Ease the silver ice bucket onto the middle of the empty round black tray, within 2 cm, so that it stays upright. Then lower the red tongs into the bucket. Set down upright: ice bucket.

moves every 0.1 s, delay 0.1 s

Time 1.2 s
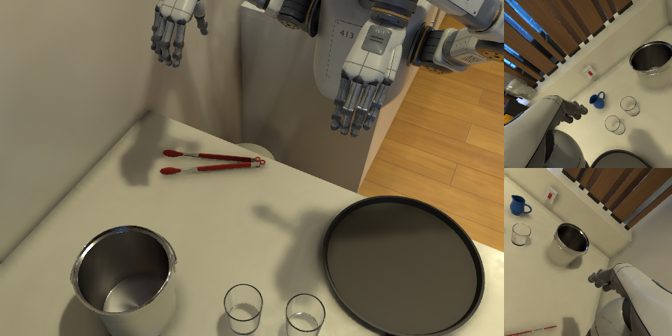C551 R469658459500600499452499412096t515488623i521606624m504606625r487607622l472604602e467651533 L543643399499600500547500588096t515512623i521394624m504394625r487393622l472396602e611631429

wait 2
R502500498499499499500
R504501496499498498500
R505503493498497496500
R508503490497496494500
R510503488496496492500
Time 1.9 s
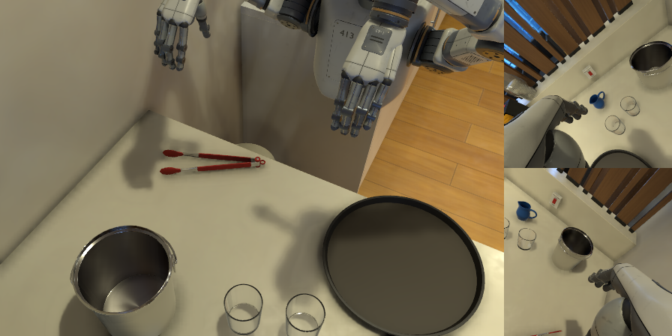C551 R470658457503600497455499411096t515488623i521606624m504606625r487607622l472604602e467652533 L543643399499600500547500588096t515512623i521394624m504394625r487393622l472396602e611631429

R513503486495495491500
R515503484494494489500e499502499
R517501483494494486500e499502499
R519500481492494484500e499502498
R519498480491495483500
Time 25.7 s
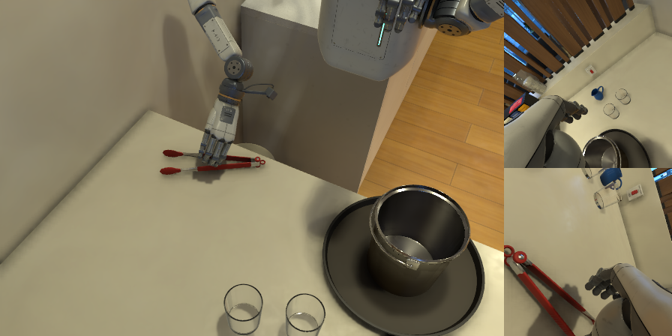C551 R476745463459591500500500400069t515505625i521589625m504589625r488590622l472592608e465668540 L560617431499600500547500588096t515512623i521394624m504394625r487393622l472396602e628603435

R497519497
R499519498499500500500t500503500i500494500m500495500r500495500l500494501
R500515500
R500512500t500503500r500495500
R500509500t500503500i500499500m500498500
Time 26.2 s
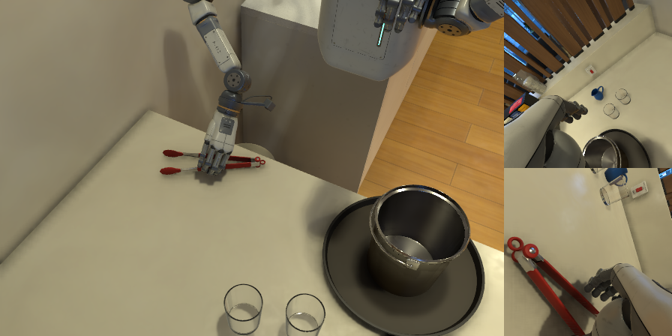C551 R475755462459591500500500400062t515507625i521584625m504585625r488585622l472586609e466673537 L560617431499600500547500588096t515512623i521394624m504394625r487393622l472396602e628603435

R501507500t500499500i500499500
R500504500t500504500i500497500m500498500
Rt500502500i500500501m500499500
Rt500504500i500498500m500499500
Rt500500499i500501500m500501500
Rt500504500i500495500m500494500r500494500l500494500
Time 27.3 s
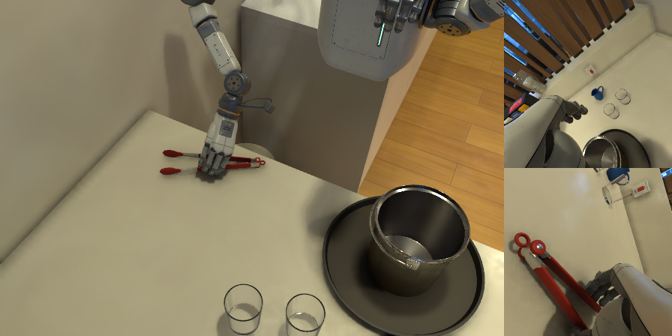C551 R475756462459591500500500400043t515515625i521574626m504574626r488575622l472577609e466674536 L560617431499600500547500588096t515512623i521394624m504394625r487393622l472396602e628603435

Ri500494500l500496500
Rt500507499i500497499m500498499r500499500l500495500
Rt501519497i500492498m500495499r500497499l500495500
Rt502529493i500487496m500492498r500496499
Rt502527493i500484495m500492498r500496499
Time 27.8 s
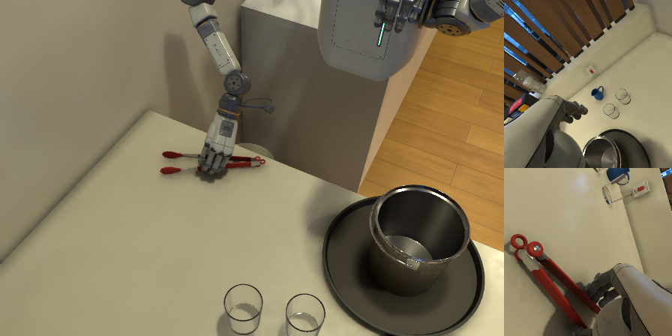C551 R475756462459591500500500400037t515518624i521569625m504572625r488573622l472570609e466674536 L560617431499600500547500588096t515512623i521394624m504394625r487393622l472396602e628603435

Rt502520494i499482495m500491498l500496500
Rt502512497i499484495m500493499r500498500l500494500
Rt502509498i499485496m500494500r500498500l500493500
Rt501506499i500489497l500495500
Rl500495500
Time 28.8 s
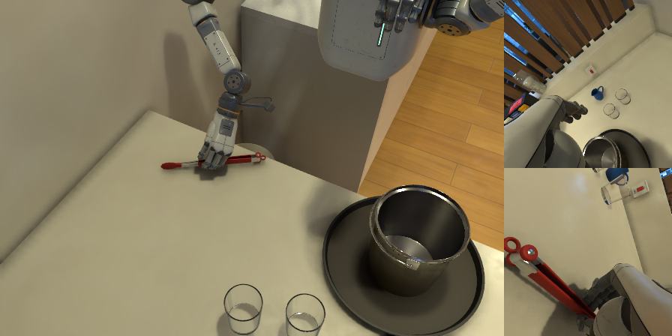C551 R475754462459591500500500400007t514534623i520556625m504558624r488567621l472556610e466673537 L560617431499600500547500588096t515512623i521394624m504394625r487393622l472396602e628603435

R501463488t503516495i499487495
R509462479501498498500t502519493i498486494m500494498r500499500
R517465472501497497500t503522491i499484493m501493497r500498500
R524468467501496496500t503524490i500483492
R528471465501495495500t503523490r500498500
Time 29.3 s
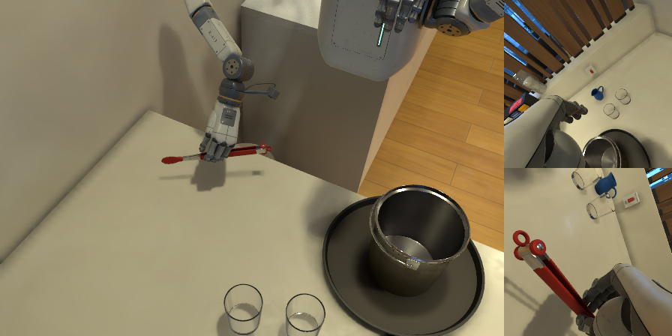C551 R480736451463593500503501400006t515535623i522555625m504557624r488565621l473555609e464668533 L560617431499600500547500588096t515512623i521394624m504394625r487393622l472396602e628603435

R531473467501495495500t503524490i496482493m500491497r500498500l500498500
R534474472501496495500i495483493m500490496
R536472475501496495500e503499462
R538472476501495495500i504481492m500493497r500498500e503495462
R538472478501495495500
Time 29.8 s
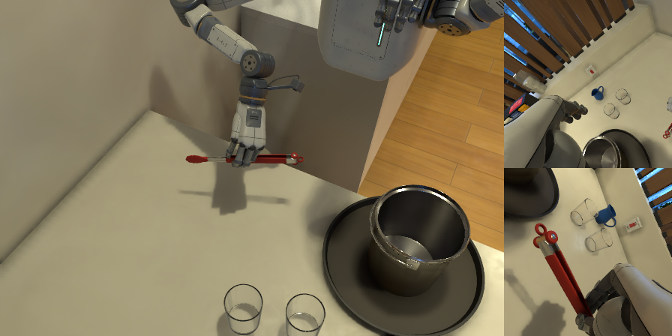C551 R499720435472596499512502401005t516535623i516556625m505555624r488563621l473553610e464670514 L560617431499600500547500588096t515512623i521394624m504394625r487393622l472396602e628603435

R539472480501496495500
R539472481500496494500
R539472481500495494500t502524490i503480491r500498500
R540472481501495495500
R540472482501495495500
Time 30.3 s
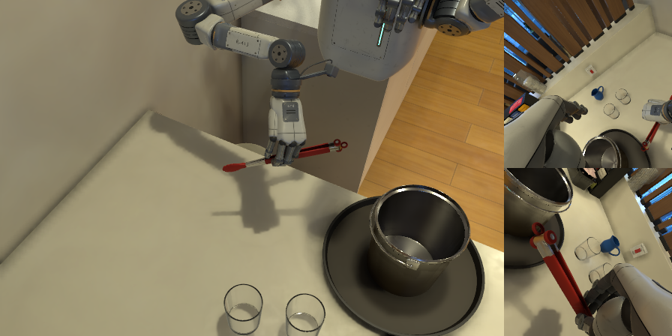C551 R521705424483598498521502402006t517534624i523555626m504556625r488560621l473553609e470667493 L560617431499600500547500588096t515512623i521394624m504394625r487393622l472396602e628603435

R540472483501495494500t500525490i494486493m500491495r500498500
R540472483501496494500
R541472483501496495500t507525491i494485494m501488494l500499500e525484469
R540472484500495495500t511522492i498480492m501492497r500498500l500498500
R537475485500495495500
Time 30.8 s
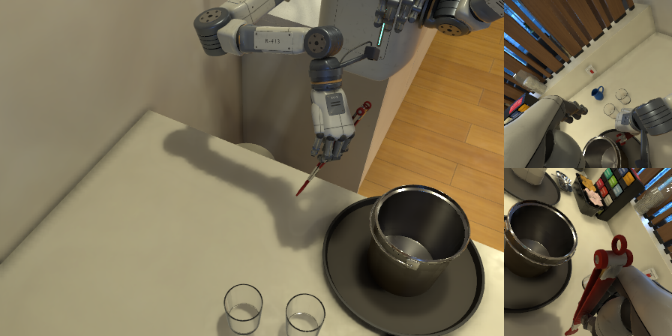C551 R544690415493600500530502405001t509538622i521555626m504552623r488558621l473552610e482661474 L560617431499600500547500588096t515512623i521394624m504394625r487393622l472396602e628603435

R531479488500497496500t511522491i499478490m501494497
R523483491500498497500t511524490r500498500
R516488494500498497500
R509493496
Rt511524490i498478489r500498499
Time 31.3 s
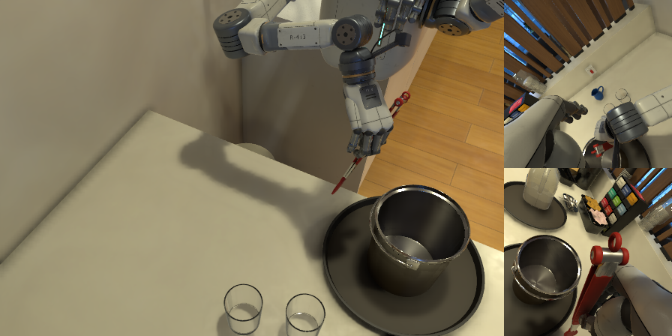C551 R557681410499600500535501406001t511537623i521555626m505551623r488555621l473551609e493656465 L560617431499600500547500588096t515512623i521394624m504394625r487393622l472396602e628603435

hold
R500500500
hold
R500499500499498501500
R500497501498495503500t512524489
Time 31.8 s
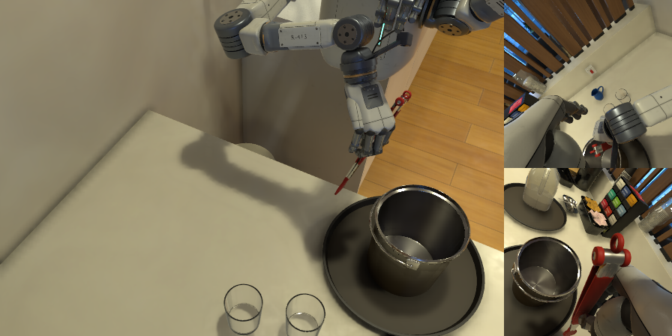C551 R558680409499600500536500407001t512537623i522555626m505551623r488554620l473551609e494655464 L560617431499600500547500588096t515512623i521394624m504394625r487393622l472396602e628603435

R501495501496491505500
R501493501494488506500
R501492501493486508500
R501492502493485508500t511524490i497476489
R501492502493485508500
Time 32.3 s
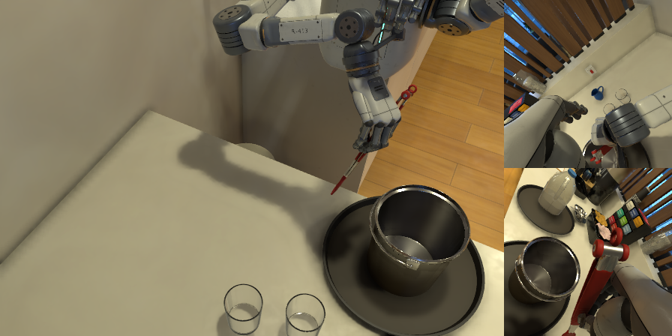C551 R558677409489599489554497416001t514537623i522555626m505550622r488554620l473551609e493653464 L560617431499600500547500588096t515512623i521394624m504394625r487393622l472396602e628603435

R501491501492485508500
R506492501492485508500i497475487m500499499
R513494501493485508500
R528498500494486507500m500501501
R544501498495489505500t509523490i498477489e530490485
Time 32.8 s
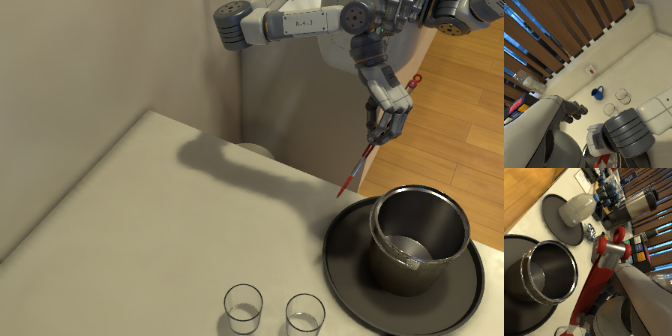C551 R562673409480593471576496435000t515537623i522556626m505547620r488554620l473551609e493650464 L560617431499600500547500588096t515512623i521394624m504394625r487393622l472396602e628603435

R554503497495491504500e538482484
R554504496496492504500m500499500e539473488
R551512493498492503500e540475491
R544522488501493501500t506523491i500477490e538495492
R528532482505495497500
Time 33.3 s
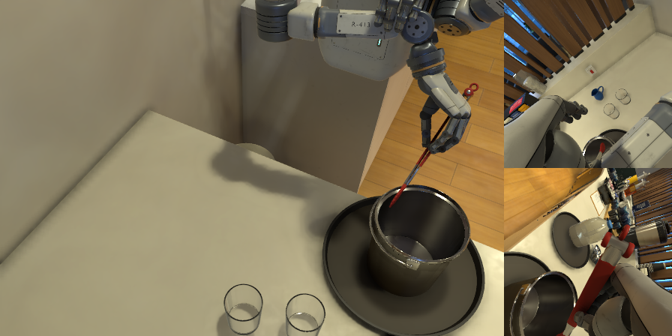C551 R590678406478590462586499449001t519536624i519557626m505547621r488554620l473551609e513640457 L560617431499600500547500588096t515512623i521394624m504394625r487393622l472396602e628603435

R510542478509497494500t502522491m500501501
R496547477511499494500i497476489
R490549479511499494500
R491548483510500494500
R493545488508500495500
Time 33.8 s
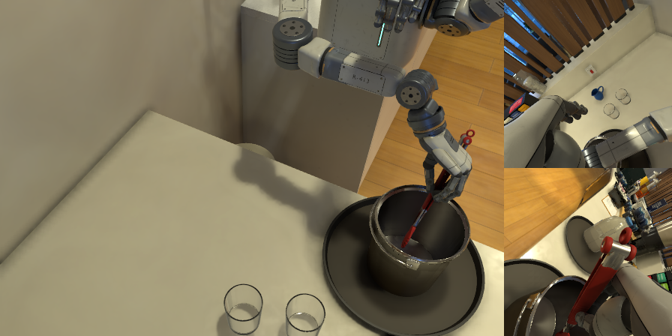C551 R593699396487596476588500453000t517537624i523557627m505548622r488554620l473551609e522655455 L560617431499600500547500588096t515512623i521394624m504394625r487393622l472396602e628603435

R496540493505500496500
R498534497503500498500
R499526500502500499500
R500518500e502506502
R500512500
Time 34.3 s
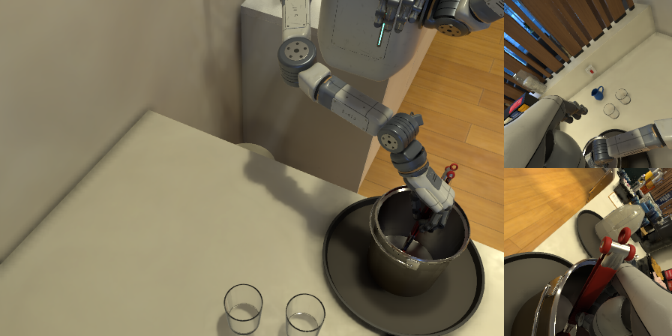C551 R591721393493599486588499453000t517537624i522557627m505548622r488554620l473551609e525668456 L560617431499600500547500588096t515512623i521394624m504394625r487393622l472396602e628603435

R500509500
R500507500
hold
Ri497475488
hold
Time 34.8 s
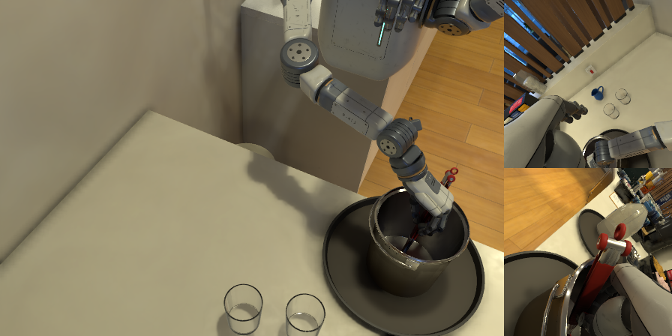C551 R592724393493599485588499453000t517537623i523557627m505548622r488554620l473551609e526669457 L561617431499600500547500588096t515512623i521394624m504394625r487393622l472396602e628603435

hold
R500500500500500500500
hold
hold
hold
